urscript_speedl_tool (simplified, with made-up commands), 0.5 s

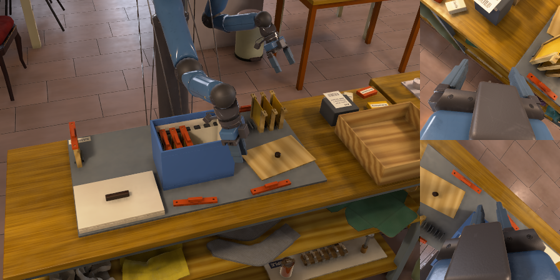R 116 978 1072, 28 95 -12, -39 0 -92, 30. L 356 1058 1759, 47 77 -44, -68 0 -73, 94. Base. Camera 1200, 1 65 76, 100 -2 0

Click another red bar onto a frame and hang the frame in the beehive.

right: speedl(in_tool([-0.113, 0.019, 0.016, 0.20, -0.01, -0.62]), a=5)
right: rq_move(174)
left: speedl(in_tool([0.000, 0.000, 0.000, 0.00, 0.00, 0.00]), a=5)
left: rq_move(0)
set_base([0.000, 0.000, 0.000])
